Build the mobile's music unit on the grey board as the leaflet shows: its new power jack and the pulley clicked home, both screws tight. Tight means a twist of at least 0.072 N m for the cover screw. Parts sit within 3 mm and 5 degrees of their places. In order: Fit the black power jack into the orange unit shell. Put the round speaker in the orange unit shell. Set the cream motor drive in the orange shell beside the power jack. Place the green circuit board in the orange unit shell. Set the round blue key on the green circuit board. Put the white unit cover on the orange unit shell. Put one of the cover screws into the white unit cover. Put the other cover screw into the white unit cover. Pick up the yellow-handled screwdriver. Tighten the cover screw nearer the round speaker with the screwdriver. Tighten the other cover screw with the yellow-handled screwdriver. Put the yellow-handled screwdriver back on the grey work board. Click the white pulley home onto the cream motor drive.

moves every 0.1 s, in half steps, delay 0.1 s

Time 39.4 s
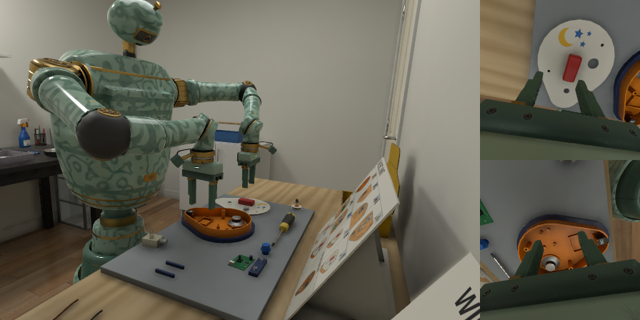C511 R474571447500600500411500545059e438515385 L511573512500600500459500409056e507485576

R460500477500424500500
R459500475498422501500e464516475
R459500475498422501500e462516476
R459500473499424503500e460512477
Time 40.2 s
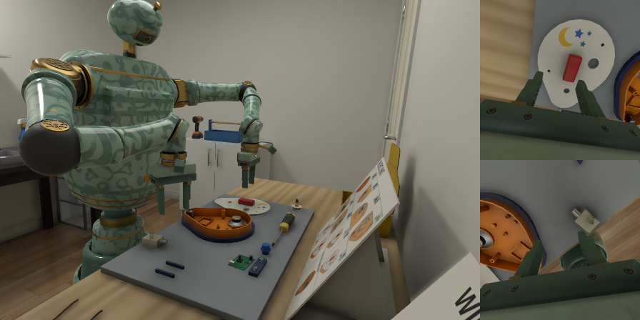C511 R457571435500600500422500437059e421520374 L511573512500600500459500409056e507485576

R448510469500428500500
R451516470500436500500
R463522478500452500500
R482526489499470503500
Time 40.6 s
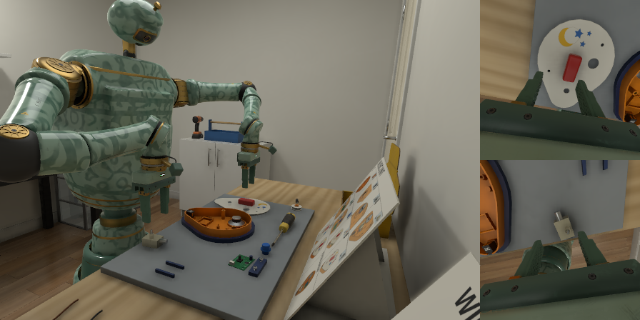C511 R447574429501600500462501407059e407522369 L511573512500600500459500409056e507485576

R494520496498484501500
R500510500500494500500
hold
hold
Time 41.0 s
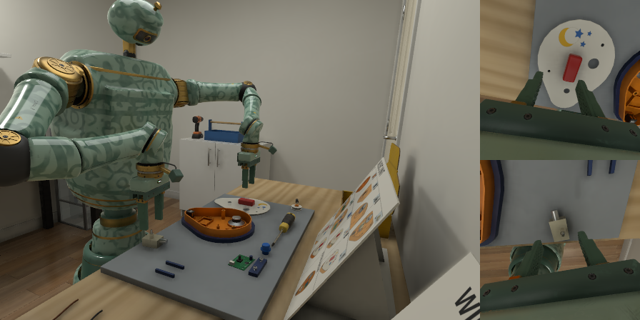C511 R445578428500600500473500404059e403524369 L511573512500600500459500409056e507485576

hold
hold
hold
R501498502
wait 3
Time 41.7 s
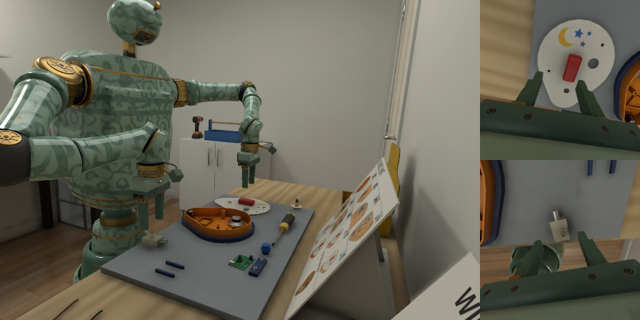C511 R446578428500600500472500404059e404524369 L511573512500600500459500409056e507485576

R500514500
R501532502
R499544503
R498548501
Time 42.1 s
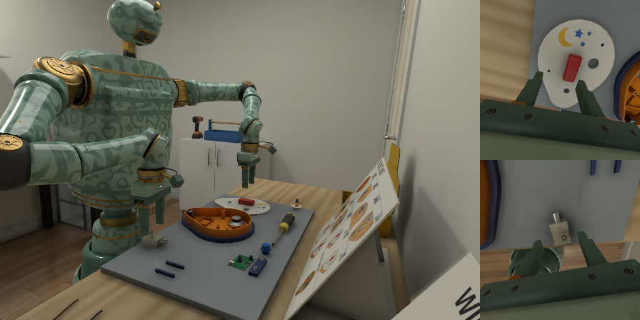C511 R446581428500600500472500404059e403526369 L511573512500600500459500409056e507485576

R500538500
R500524500
R500510500
hold
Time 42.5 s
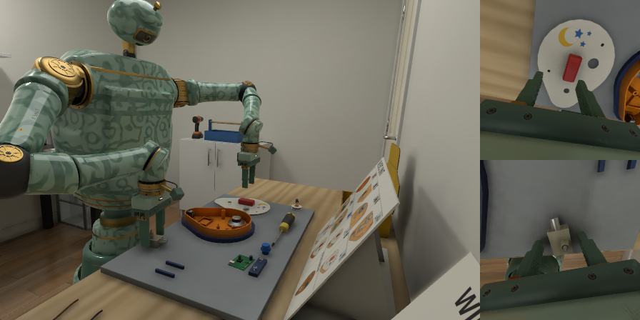C511 R446589428500600500472500404059e401531371 L511573512500600500459500409056e507485576

hold
R498500501500502500460
R498500501500502500460
R500500500500500500460
R500498500500498500469
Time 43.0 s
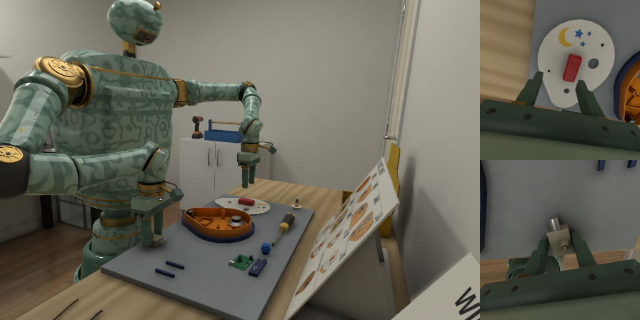C511 R446590428500600500471500404041e401531371 L511573512500600500459500409056e507485576

hold
hold
hold
R500482500
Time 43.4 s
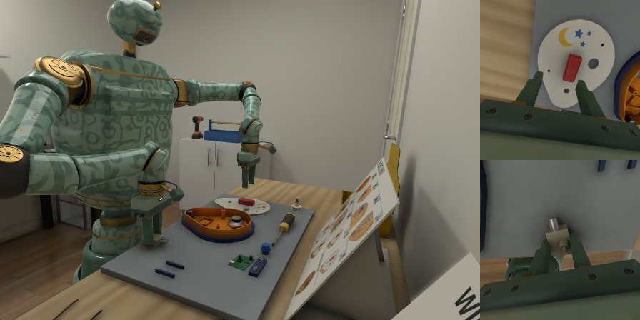C511 R446589428500600500472500404031e401531371 L511573512500600500459500409056e507485576

R501462502500502500500
R506432508500508500500
R516412519500516500500
R531422538500538500500
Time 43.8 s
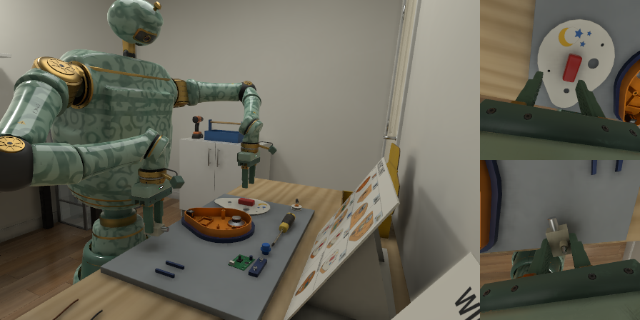C511 R446582429500600500470500405031e404527370 L511573512500600500459500409056e507485576

R545448554500560500500
R550472560501574502500e591484539
R548488559501576502500
R545496554500578500500
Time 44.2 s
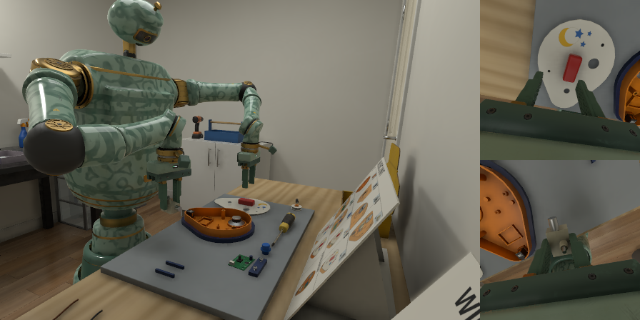C511 R456569440500600500430500428031e422520374 L511573512500600500459500409056e507485576

R542498553499578498500
R542498553501578497500
R544500552502578499500e551492547
R546504556502578499500e548496550
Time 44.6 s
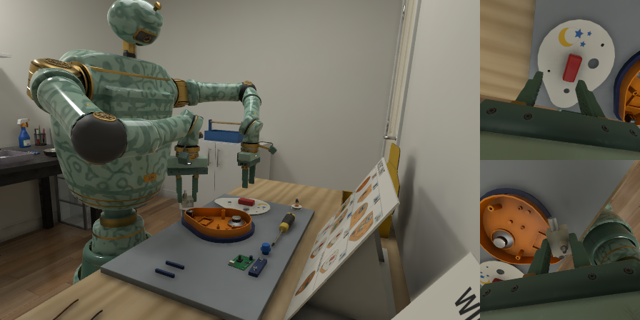C511 R465569452500600500402500478031e436517384 L511573512500600500459500409056e507485576

R546510556499574498500e545498554
R538526548499566498500
R529542537502554499500
R516542521502536499500
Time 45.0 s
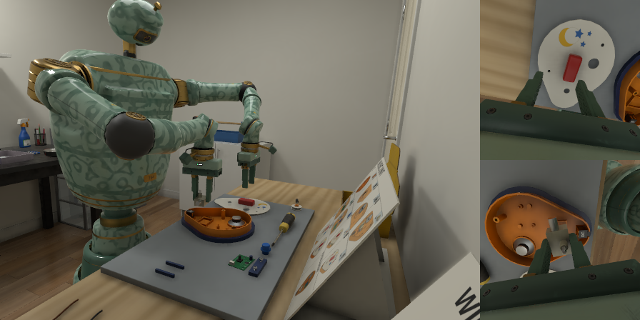C511 R474573463499600499404500529031e445516395 L511573512500600500459500409056e507485576

R505532506501518497500
R500518500501508497500
hold
hold
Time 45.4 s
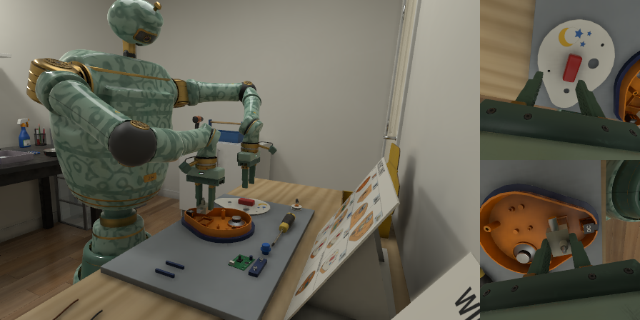C511 R476579465500600500409500541031e445521399 L511573512500600500459500409056e507485576

hold
R497502499
R497508499
R498524501
R500536500
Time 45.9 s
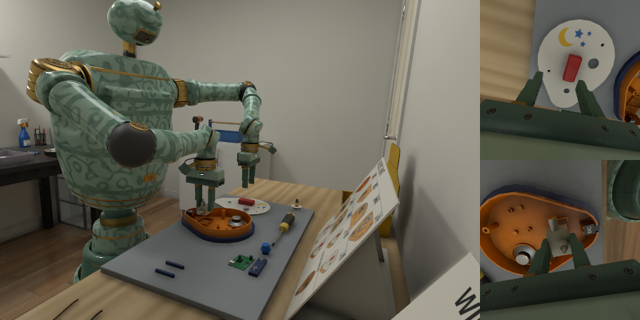C511 R476580464500600500409500542031e445521398 L511573512500600500459500409056e507485576

R500536500
R497526499500500500500
R498516501
R500508500
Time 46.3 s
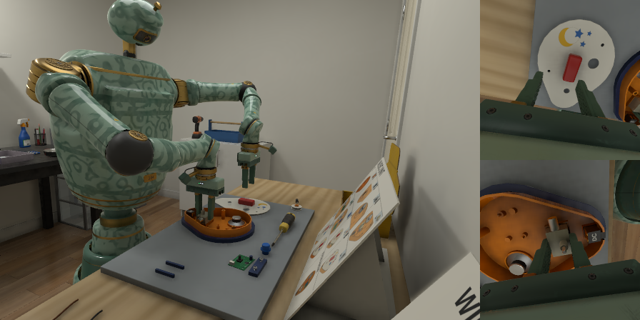C511 R476588464500600500409500542031e443526400 L511573512500600500459500409056e507485576

R500504500
hold
hold
hold
R498498501500500500510
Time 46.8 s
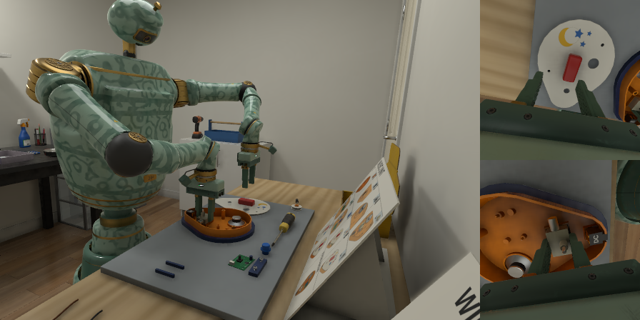C511 R476589464500600500409500542031e443527400 L511573512500600500459500409056e507485576

hold
hold
hold
R500490500
R500474500
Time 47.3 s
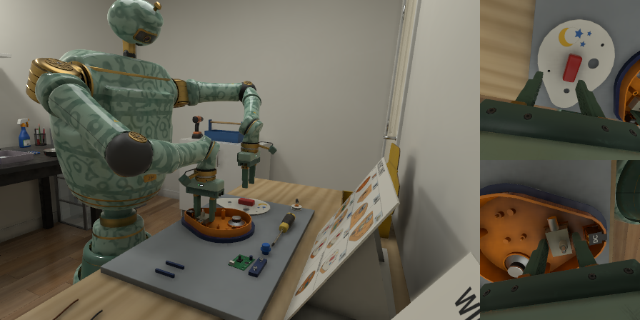C511 R476589464500600500409500542041e443527400 L511573512500600500459500409056e507485576

R502450490
R508428474500502500500
R520428449
R533448419500504500500e479466450
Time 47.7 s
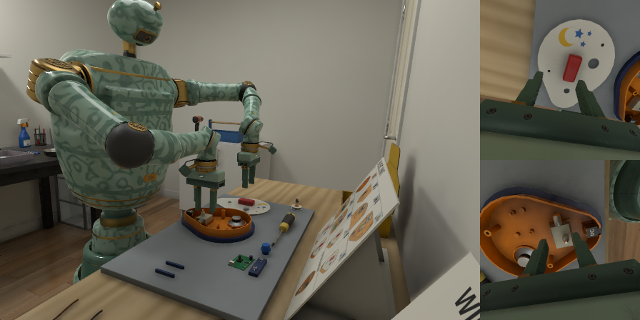C511 R477579462500600500409500542041e445520397 L511573512500600500459500409056e507485576

R540474397498506501497e465484448
R543492389498506501500
R542498387500506500500
R543500389500508500500
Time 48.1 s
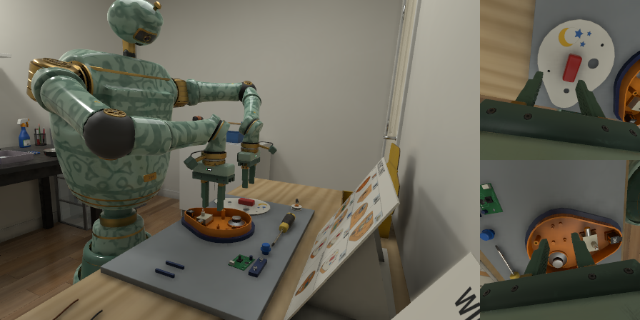C511 R485572442500600500411500545038e439515386 L511573512500600500459500409056e507485576

R543502389
R541506390497506499500
R537520401497506499500
R529538425
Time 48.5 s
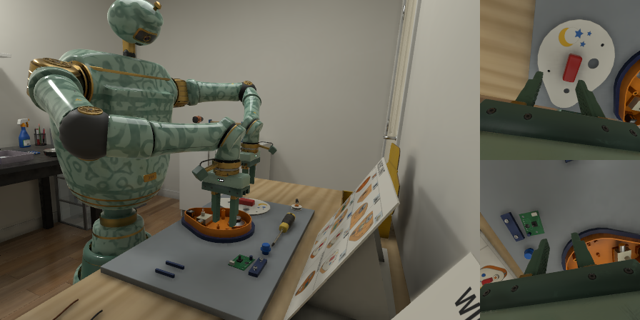C511 R494572418499600501413499549038e433514380 L511573512500600500459500409056e507485576

R516546455499502498500
R507540481499502498500
R501526497
hold
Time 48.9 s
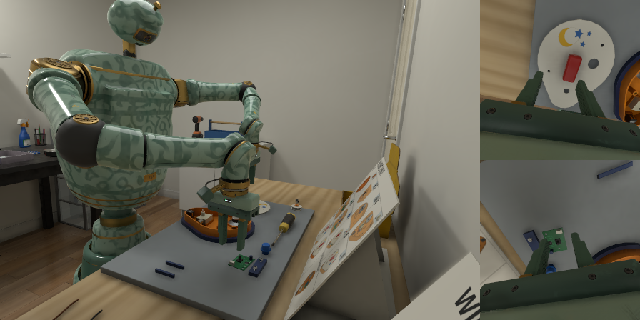C511 R498580407500600501414499551038e431518381 L511573512500600500459500409056e507485576

R501502502
hold
hold
R500510500
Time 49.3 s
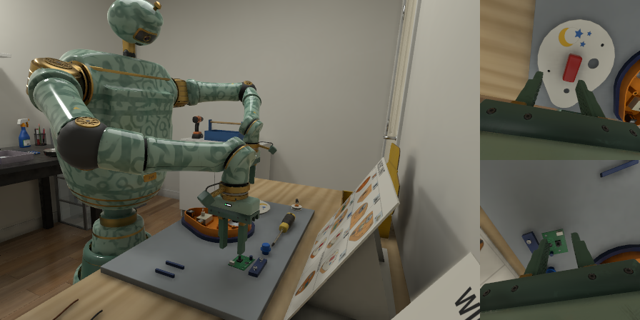C511 R499582407500600500414500551038e431519381 L511573512500600500459500409056e507485576

R501522502
R501532502
R501534502
R500528500
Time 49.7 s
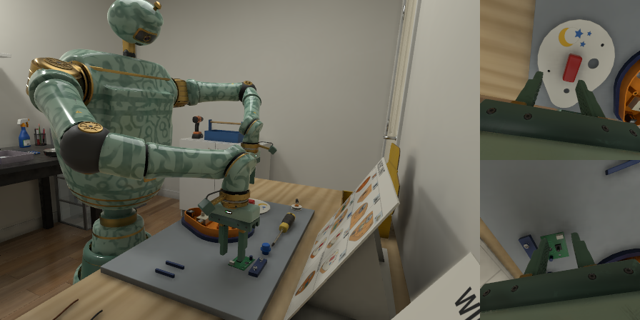C511 R499588407500600500414500551038e431521382 L511573512500600500459500409056e507485576

R500518500
hold
hold
hold
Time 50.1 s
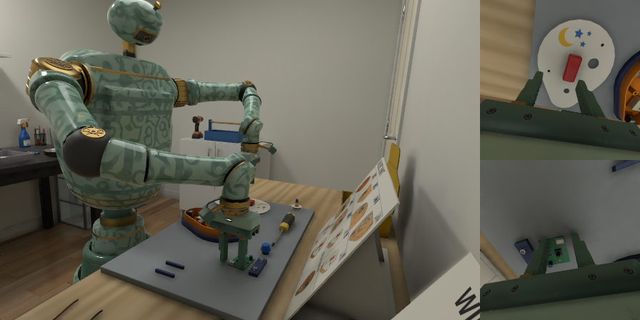C511 R499591408500600500414500551038e432523384 L511573512500600500459500409056e507485576

R497500499500500500462
hold
hold
R500498500
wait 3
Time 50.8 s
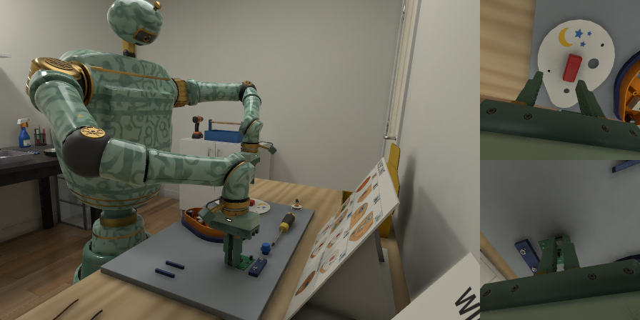C511 R499591407500600500414500551011e431523384 L511573512500600500459500409056e507485576

R498482501
R499460503
R500434509500490500500
R498418519500476500500
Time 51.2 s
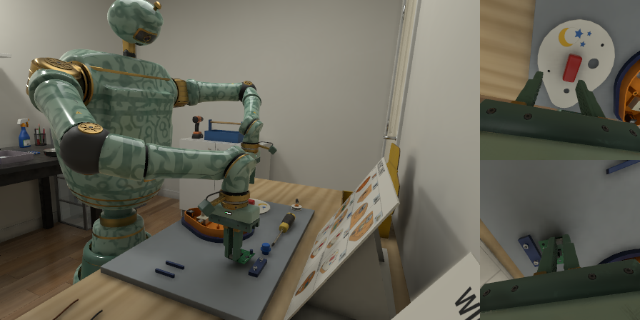C511 R499585408500600500414500551011e431521383 L511573512500600500459500409056e507485576

R496430533500452500500
R495454542501432502500
R494476545501422502500
R495484542500420500500
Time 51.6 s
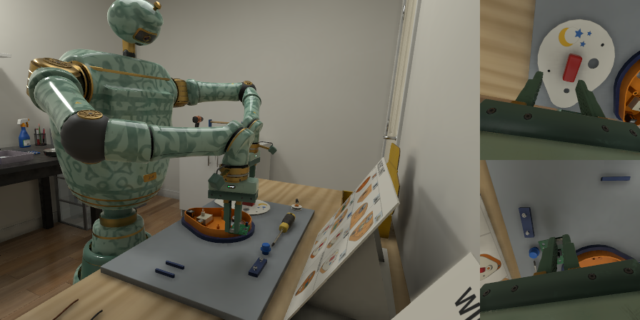C511 R498573415500600500401500514011e433516381 L511573512500600500459500409056e507485576

R495490542500420500500
R496494539500420500500
R495498537500420500500
R495500536500422500500
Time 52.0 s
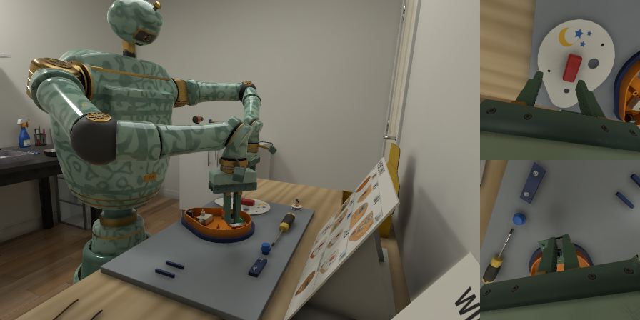C511 R497571422500600500407500462011e435517384 L511573512500600500459500409056e507485576

R495500536500422500500e508520518
R496498535500420500500
R496498533500420500500
R496498535500420500500
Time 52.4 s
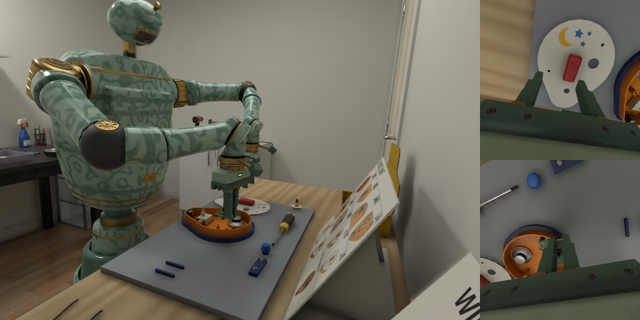C511 R496571430500600500444500417011e437520388 L511573512500600500459500409056e507485576

R496500535500420500500
R495500536500420500500
R495502536500420500500
R495502536500420500500e507522525
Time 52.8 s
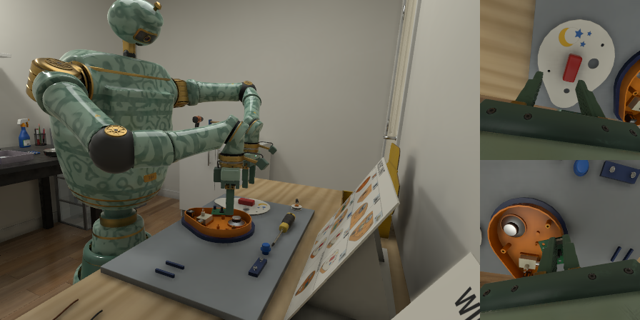C511 R496571438500600500507500400011e439523392 L511573512500600500459500409056e507485576

R495506537500420500500
R496510539500420500500
R496516539500420500500
R494524540500422500500
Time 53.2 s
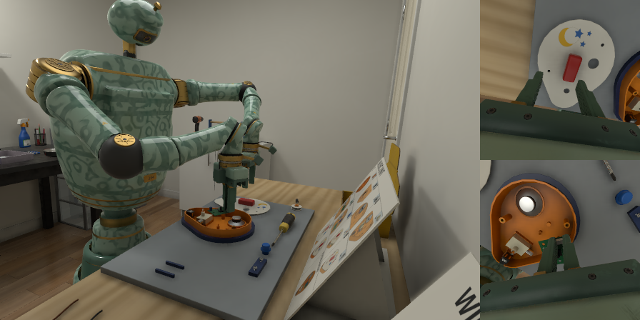C511 R495573446500600500562500422011e441527397 L511573512500600500459500409056e507485576

R495538531500432500500
R495550518500448500500
R499546507500470500500
R499534503
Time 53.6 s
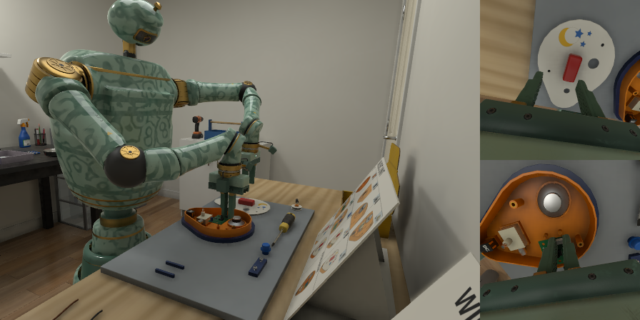C511 R494582452499600500590500456011e440534403 L511573512500600500459500409056e507485576

R500516500
R498504501
hold
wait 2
R497500499500498500500
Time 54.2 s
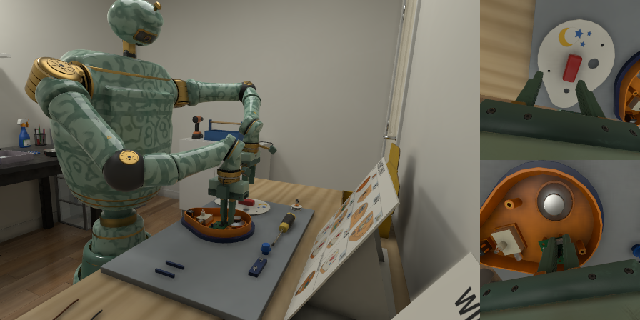C511 R494585452500600500591500458011e439537405 L511573512500600500459500409056e507485576

R497504499
R498506501
R498508501
R500508500
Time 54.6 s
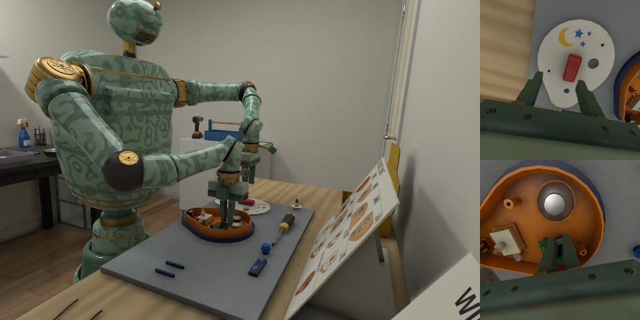C511 R494586452500600500591500459011e439537405 L511573512500600500459500409056e507485576

R500508500
hold
hold
hold
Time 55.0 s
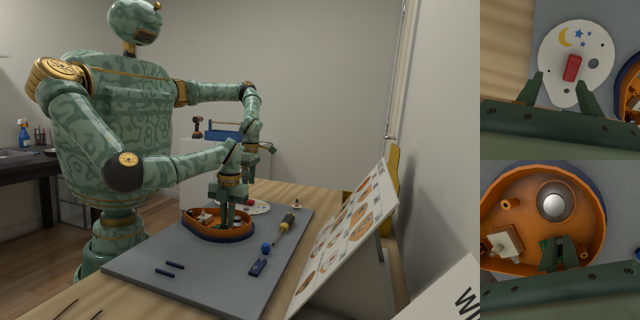C511 R494588452500600500591500459011e438538405 L511573512500600500459500409056e507485576

hold
Re495506503
R497500499
hold
hold
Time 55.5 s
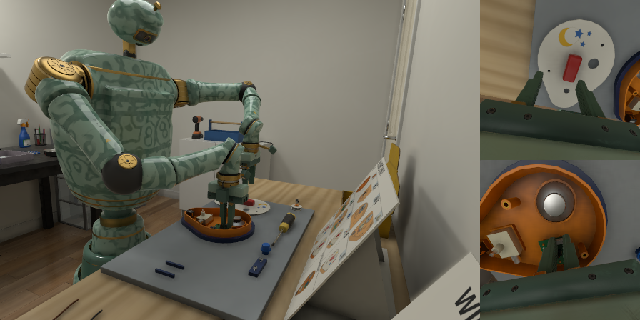C511 R494588452500600500591500459011e438539406 L511573512500600500459500409056e507485576

R498498501500498500510
hold
hold
R499500498
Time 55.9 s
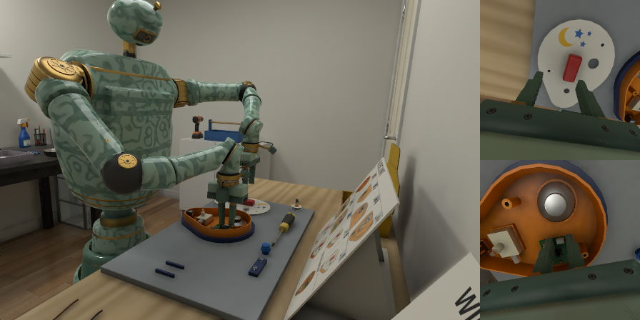C511 R493588452500600500592500460021e438539406 L511573512500600500459500409056e507485576

R499498498
R500484500
R502464499500502500500
R513442485500512500500
